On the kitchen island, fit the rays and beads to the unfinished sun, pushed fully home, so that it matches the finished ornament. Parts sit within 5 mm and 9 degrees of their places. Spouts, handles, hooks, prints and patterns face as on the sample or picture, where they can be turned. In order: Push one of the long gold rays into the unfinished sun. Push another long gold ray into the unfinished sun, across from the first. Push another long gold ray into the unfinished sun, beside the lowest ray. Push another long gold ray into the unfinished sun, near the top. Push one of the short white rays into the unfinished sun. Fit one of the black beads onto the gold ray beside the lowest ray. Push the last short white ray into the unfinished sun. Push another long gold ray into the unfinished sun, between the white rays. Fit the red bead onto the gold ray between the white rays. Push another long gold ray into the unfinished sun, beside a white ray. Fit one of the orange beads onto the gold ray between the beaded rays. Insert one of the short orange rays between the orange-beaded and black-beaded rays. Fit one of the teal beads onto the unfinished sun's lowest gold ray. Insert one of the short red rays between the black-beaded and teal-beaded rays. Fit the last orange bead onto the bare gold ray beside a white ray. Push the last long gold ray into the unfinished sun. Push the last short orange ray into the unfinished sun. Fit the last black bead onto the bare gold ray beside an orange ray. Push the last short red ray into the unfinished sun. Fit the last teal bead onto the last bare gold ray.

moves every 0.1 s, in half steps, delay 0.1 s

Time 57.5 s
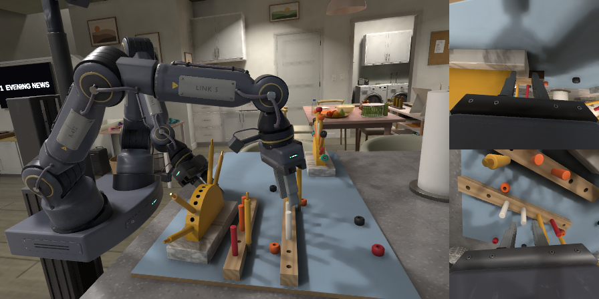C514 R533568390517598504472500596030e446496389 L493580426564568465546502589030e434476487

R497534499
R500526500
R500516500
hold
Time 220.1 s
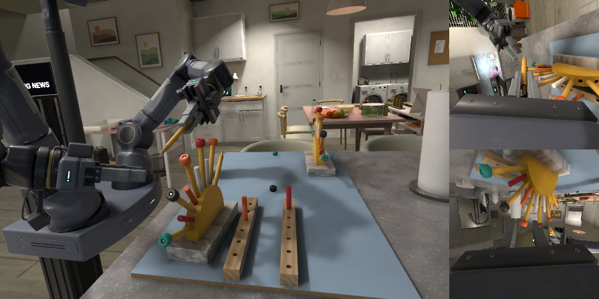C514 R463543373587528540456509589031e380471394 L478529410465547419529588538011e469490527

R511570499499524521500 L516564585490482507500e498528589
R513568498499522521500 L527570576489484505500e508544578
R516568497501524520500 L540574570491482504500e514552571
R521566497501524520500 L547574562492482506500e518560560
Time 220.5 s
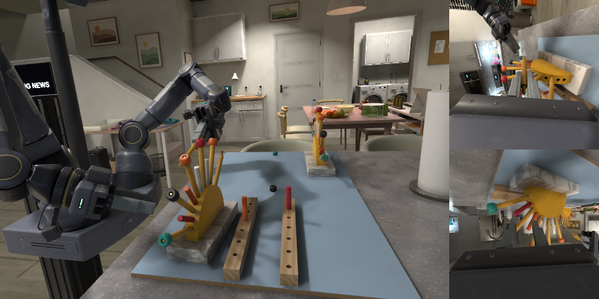C514 R466559372587542525471504596031e381471391 L483543427475539411520592535011e468495547

R521566499499524521500 L552574557492482506500
R523560498498522519500 L555574551492484506500
R525550501499518516500 L552568544491484504500
R526540503501514511500 L543558530495488503500
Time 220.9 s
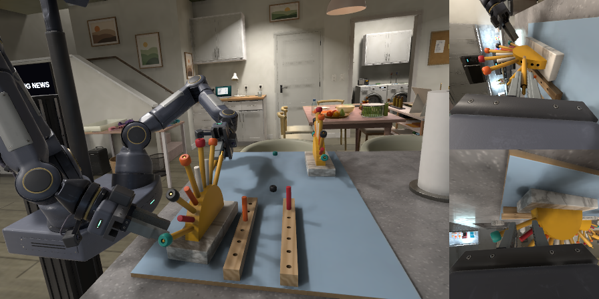C514 R471572372584554511487501599031e386473386 L495559439485532406511595531011e472509559

R528530507501508506500 L530546517
R523520507 L512528497
R516512506 L497512484
R508504503 L494502487
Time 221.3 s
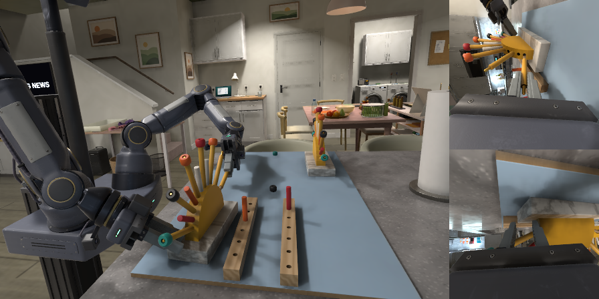C514 R476578373582557507492500600031e392476381 L500568441488530405509595529011e476519562

hold
hold
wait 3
L497500499
hold
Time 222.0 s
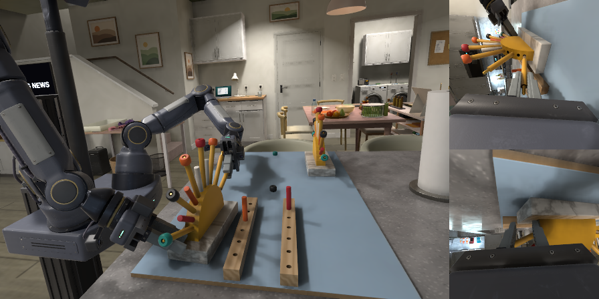C514 R478579373582557507492500600031e394477380 L500568440489531405510595530011e477519561

R499498498
hold
R498498501
L500498500
R498502501
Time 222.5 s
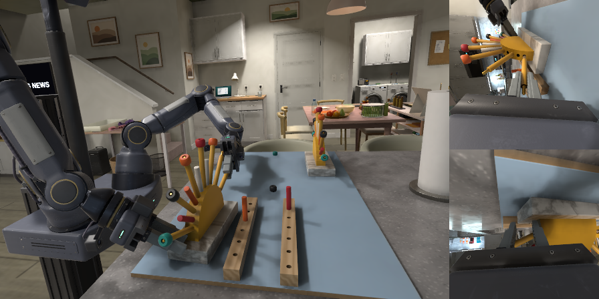C514 R478579373582557507492500600031e394477380 L499568439489531405510595530011e477520561

R499508503
R499512503
R499514503
R496516502
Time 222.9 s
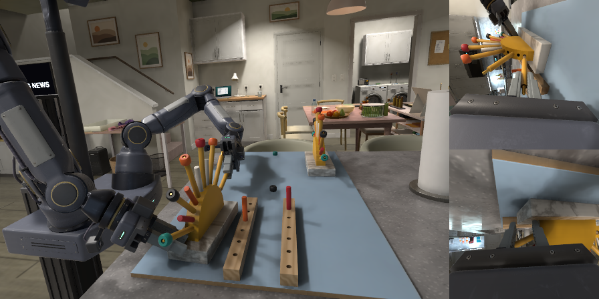C514 R478580373582557507492500600031e395477379 L500568439489531405510595530011e477520561

hold
hold
L497498499
hold
R495518498 L496498497
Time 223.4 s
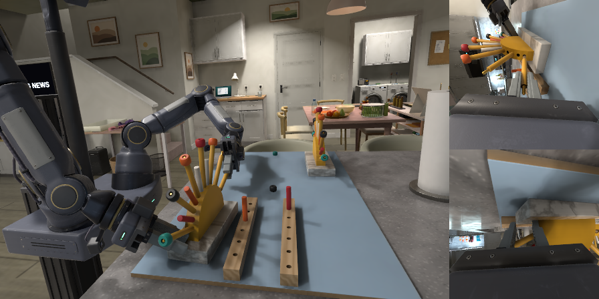C514 R478580374583555507491499600031e395478378 L499568440489531405510595530011e477520561

R496522500 L497498495
R496524500 L496500491
L497502488
R495526498 L497502488
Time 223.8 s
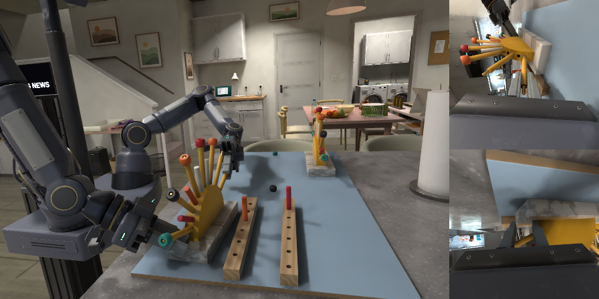C514 R478580374584554507492499600030e396478378 L499568438489531405510595530011e477520560

L497502488
L495504485
R496526500 L493504481500498500500
L493506477
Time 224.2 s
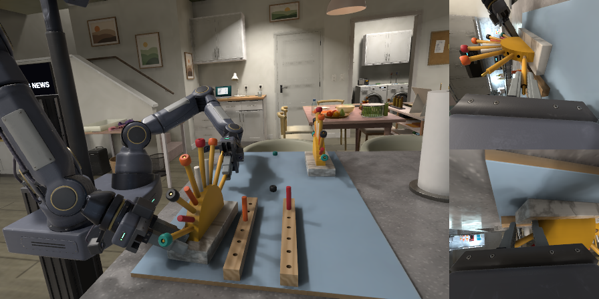C514 R478580374584554507492499600030e396478378 L499569438488530405509595529011e478521560

L493506470
L491508467
L489510463
L487510460
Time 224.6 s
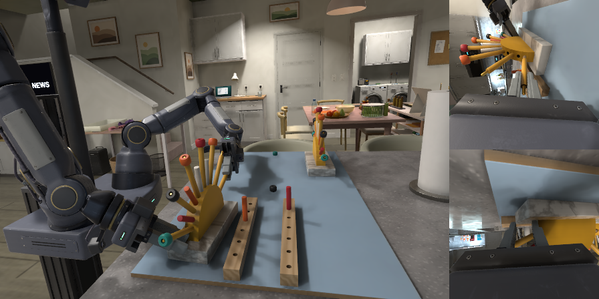C514 R478580374584554507492500600030e396478378 L499569438489530405509595529011e478521559

L497500495502500499500
R496526500
hold
hold
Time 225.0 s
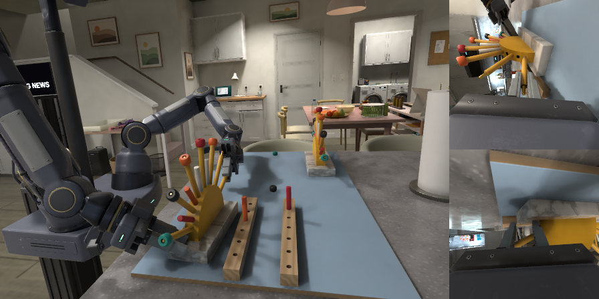C514 R478580373584554508492499600031e396478378 L499569436489531405509595530011e479521559

hold
hold
L500494513
L502494519
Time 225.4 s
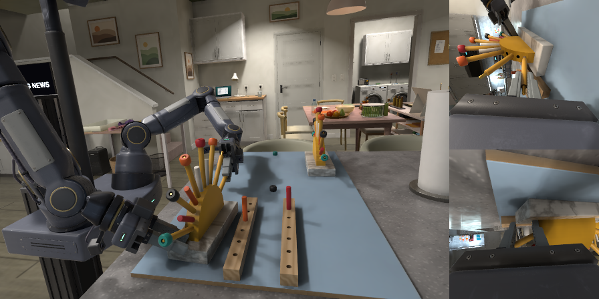C514 R478580374584554508491499600031e396478378 L499569436490530405509595530011e479521559

L503494521
hold
hold
R494524501 L501494517
hold
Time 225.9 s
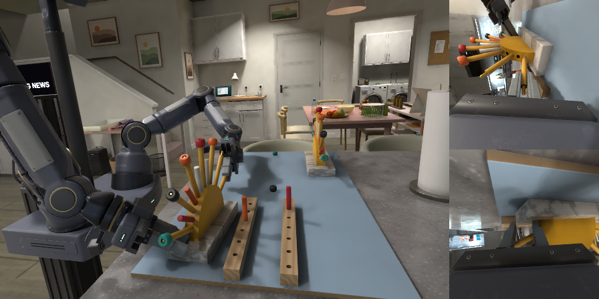C514 R478580373584554508491499600031e396478378 L499569437490530405509595530011e478521560

L502496513
L499498507
L497500504
L497500499
L496502495
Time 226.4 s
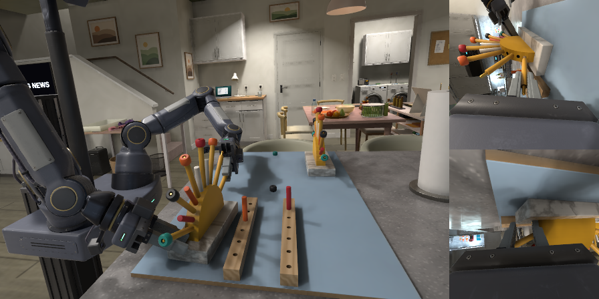C514 R478580374584554508492499600030e396478378 L499569437490530405509595529011e478521560

L494504492
L494504487
L491506482
R496526500 L491508477
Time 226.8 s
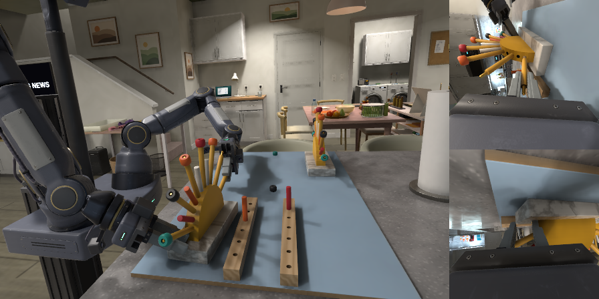C514 R478580374584554507492499600030e396478378 L499569437490530405509595529011e479522559

L490508474
L487510468
L485510465
L485510463
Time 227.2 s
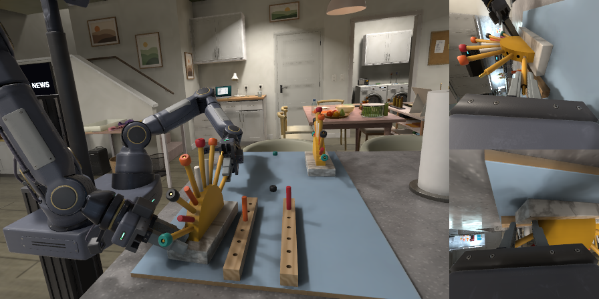C514 R478580374584554507492500600030e396478378 L499570436490529405509596528011e479522559

L485510463
L485510463
L485508465
L485508465
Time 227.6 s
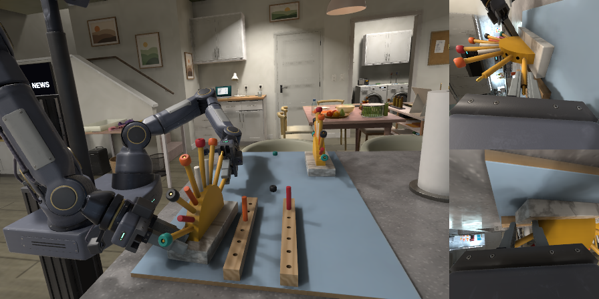C514 R478580374584554507492499600030e396478378 L498570434490530405509595529011e481523557

L485508465
L486508467
L498500496
hold
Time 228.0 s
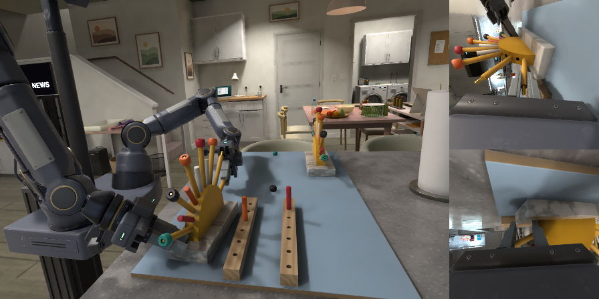C514 R478580374584554507492499600030e396478378 L498570433490530405509595529011e481523556

hold
L495500494500500500500
hold
hold
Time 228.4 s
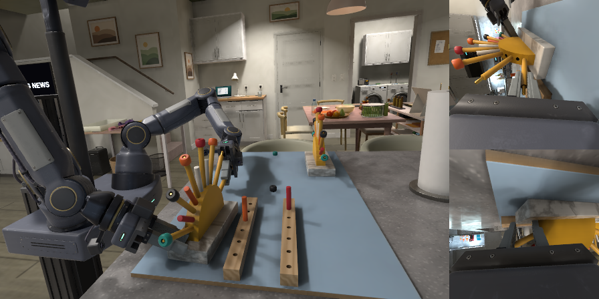C514 R478580374584554507492499600030e396478378 L498570433489530405509595529011e481523556

L496498500500502500500
L497496504
hold
hold
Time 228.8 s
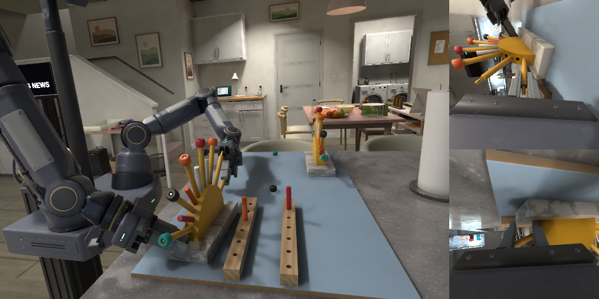C514 R478580374584554508492499600031e396478378 L498570433490530405509595529011e480523557

L498500501500500500500
hold
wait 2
L500500500
hold
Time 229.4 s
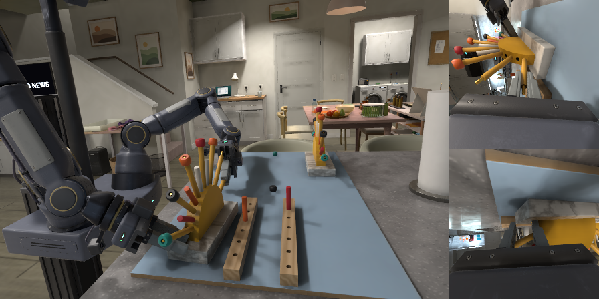C514 R478580374584554508492499600030e396478378 L498570433490530405509595530011e480523557

hold
hold
L500500500500500500519
L499498503
L498496505500502500500
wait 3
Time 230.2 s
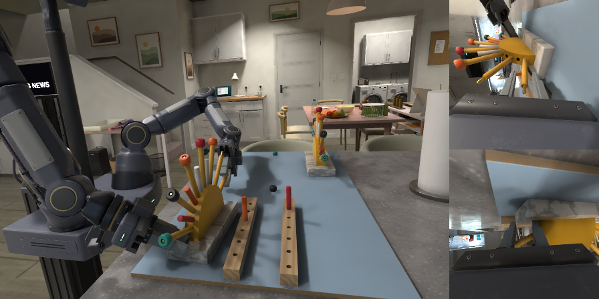C514 R478580374584554508492499600030e396478378 L498570434489530405509595529030e480522557

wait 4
L500498504
L504494518
L509488538
L514478558503504496500
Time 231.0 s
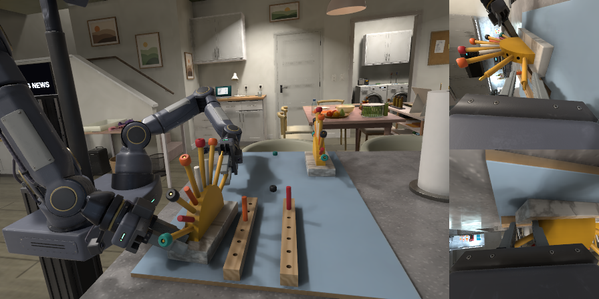C514 R478580374584554508492499600030e396478378 L498569437489530405509595529030e479521558

L517470572509508491500
L520464575515514486500
L523456571520518482500
L527446556523522478500
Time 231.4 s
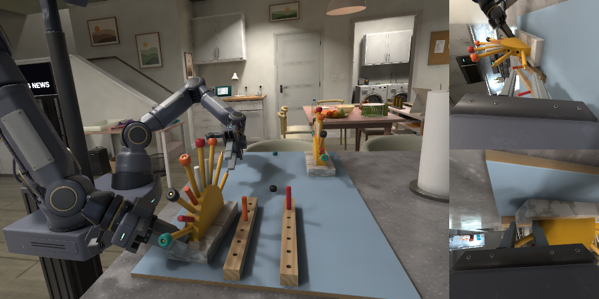C514 R478580374584554507492499600030e396478378 L502562452485539409519591536030e470511563

L529438537523522478500
L529436510523520478500
L527436483523520478500
L521446452523522478500
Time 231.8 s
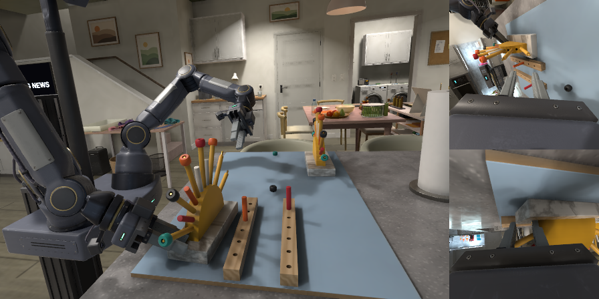C514 R478580374584554507492499600030e396478378 L509549458480556420540580546030e464498558

L516456432522522476500
L510470422522520476500
L505480418522520476500
L503488414524522475500
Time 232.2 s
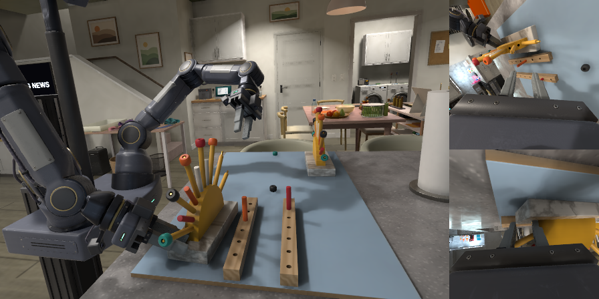C514 R478580374584554507492499600030e396478378 L512541446479570432557565549030e469494542

L502496415525520477500
L497502415523520478500
L495508416522520476500
L494514414522522476500
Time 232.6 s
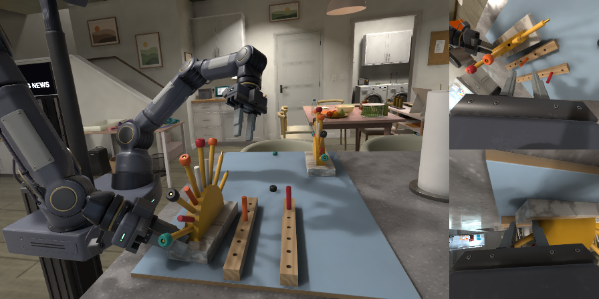C514 R478580374584554508492499600030e396478378 L512540426483585451577543548030e474495520

L494520418522520476500
L492532422522520476500
L492544428522520476500
L495560443524520475500
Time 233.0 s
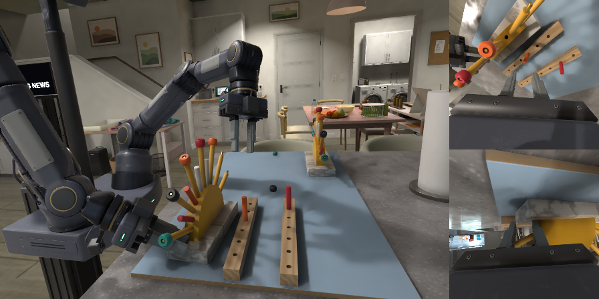C514 R478580374584554508492499600030e396478378 L510546408493594468589521540030e473499496

L496572455523520478500
L498574472516516483500
L500568487510510489500e505520482
L501550497504504494500e509514500
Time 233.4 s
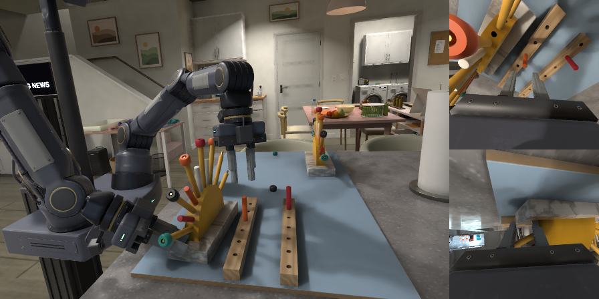C514 R478580374584554508491499600031e396478378 L509560400503598482596502529030e470505480

L500534500501502497500
hold
L498504501
hold
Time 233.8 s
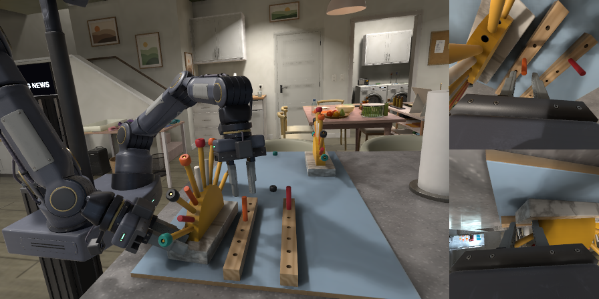C514 R478580374584554508491499600030e396478378 L509567400505598483596500528030e472507480

hold
L500512500
L500526500
L500534500
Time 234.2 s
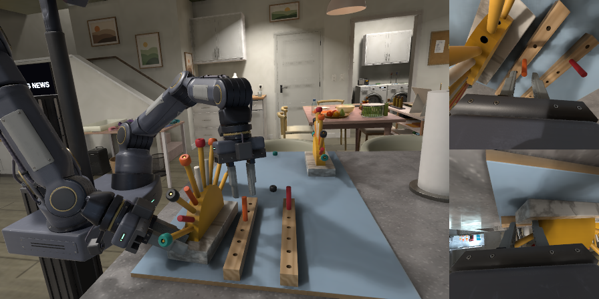C514 R478580374584554508491499600030e396478378 L509569400505598483596500528030e472507480

L500532500
L500526500
L501516502
L501506502
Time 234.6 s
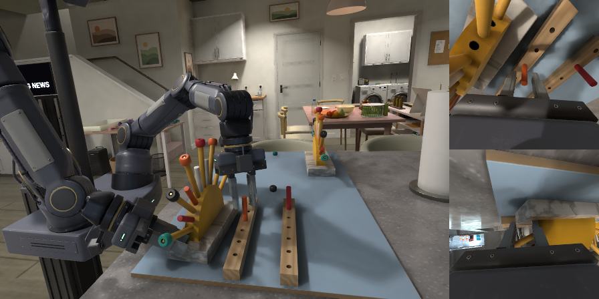C514 R478580374584554508491499600030e396478378 L509574400505598483596500528030e473509480

hold
hold
L500500500500500500470
hold
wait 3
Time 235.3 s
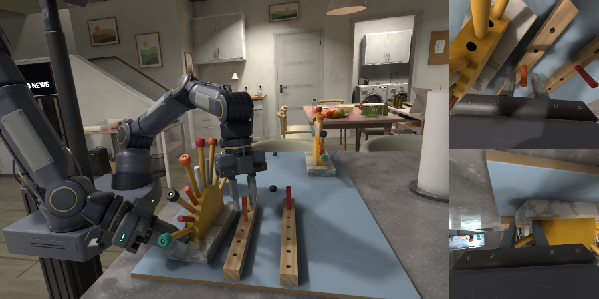C514 R478580374584554508491499600030e396478378 L510575400505598483596500528024e473510480

hold
L498496501
L498482501
L499464503
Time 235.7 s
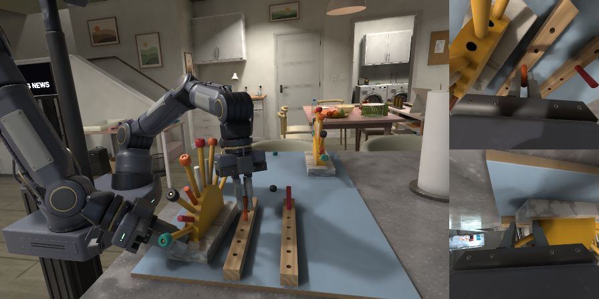C514 R478580374584554508491499600030e396478378 L509575400505598483596500528011e473509480

L502442508
L501428515
L499424527495504503500
L496424537487506502500
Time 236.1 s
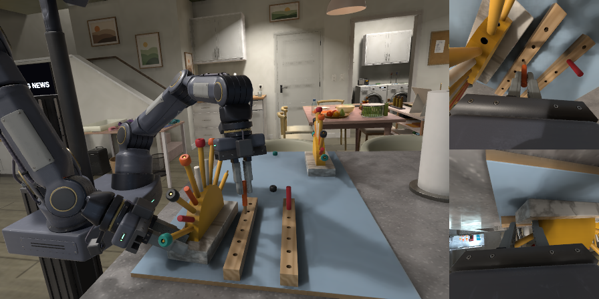C514 R478580374584554508491499600030e396478378 L510564401505598483596500528011e471506481

L494420547479510503500
L488418554473514504500
L483418561469516504500e501460619
L479424563469516506500
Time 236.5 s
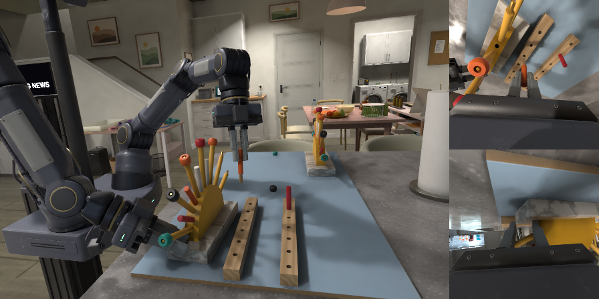C514 R478580374584554508491499600030e396478378 L508547411501595469598505520011e471495498

L475432568469516506500
L472438571469514506500
L469462561475512503500
L470490543481510502500
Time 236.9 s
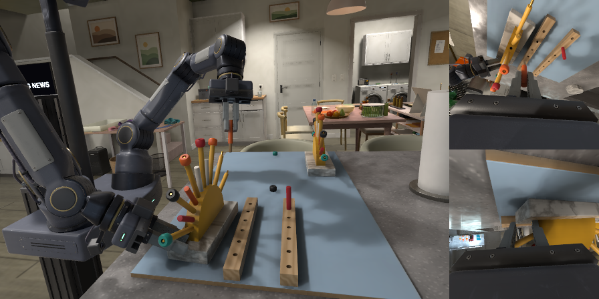C514 R478580374584554508492499600030e396478378 L503532425494585448599512507011e468489523

L470524516482510504500
L472550493480510505500
L477566475479512503500
L483566464481510502500
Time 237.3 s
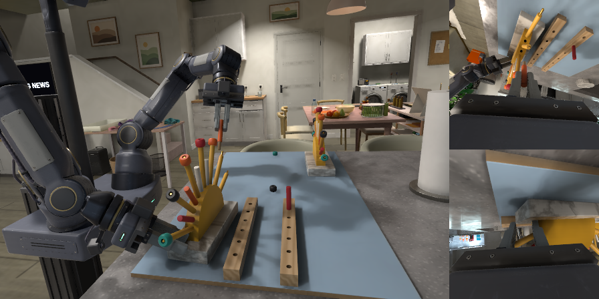C514 R478580374584554508492499600030e396478378 L497536430487576437599515498011e467490535

L486560460487506502500
L487552464494502501500
L490538474
L494526483
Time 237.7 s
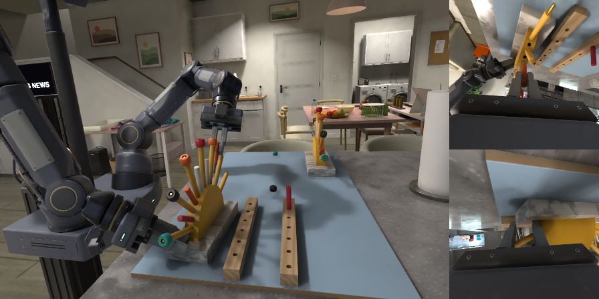C514 R478580374584554508492499600030e396478378 L494548422483570430598515491011e473496534

L498512490
hold
L500500500
hold
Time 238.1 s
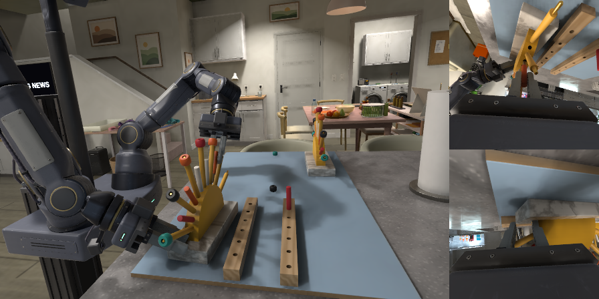C514 R478580374584554508492499600030e396478378 L493552420483570430598516492011e475498532

hold
hold
L502500499
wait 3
L499500498
L497502495
